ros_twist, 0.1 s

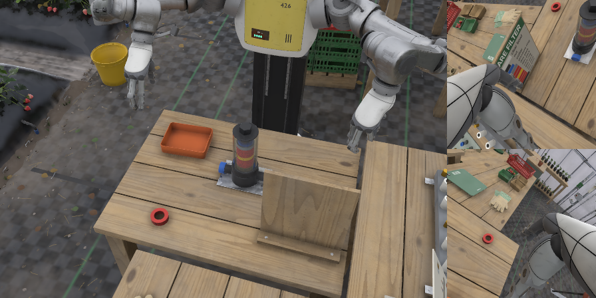R 609 -278 351, 0 0 -100, 100 0 0, 104, tips 9 -10 133, 26 112 135, 7 113 135, -11 43 72. L 592 365 350, -33 21 -92, -80 44 40, 104, tips 9 10 133, 26 -112 135, 6 -113 135, -11 -43 72. Base. Camera 1501 263 1186, -65 -22 -73, -30 95 -2

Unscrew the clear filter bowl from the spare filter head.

right_twist: {linear: {x: 0.000, y: 0.000, z: 0.000}, angular: {x: 0.00, y: 0.00, z: 0.00}}
right_gripper: {position: 0.104}
right_thumb: {thumb_x: 0.000, thumb_y: 0.000, thumb_z: 0.000}
right_index: {index_x: 0.000, index_y: 0.000, index_z: 0.000}
right_middle: {middle_x: 0.000, middle_y: 0.000, middle_z: 0.000}
right_ring: {ring_x: 0.000, ring_y: 0.000, ring_z: 0.000}
left_twist: {linear: {x: 0.000, y: 0.000, z: 0.000}, angular: {x: 0.00, y: 0.00, z: 0.00}}
left_gripper: {position: 0.104}
left_thumb: {thumb_x: 0.000, thumb_y: 0.000, thumb_z: 0.000}
left_index: {index_x: 0.000, index_y: 0.000, index_z: 0.000}
left_middle: {middle_x: 0.000, middle_y: 0.000, middle_z: 0.000}
left_ring: {ring_x: 0.000, ring_y: 0.000, ring_z: 0.000}
cmd_vel: {linear: {x: 0.052, y: 0.138}, angular: {z: -0.01}}
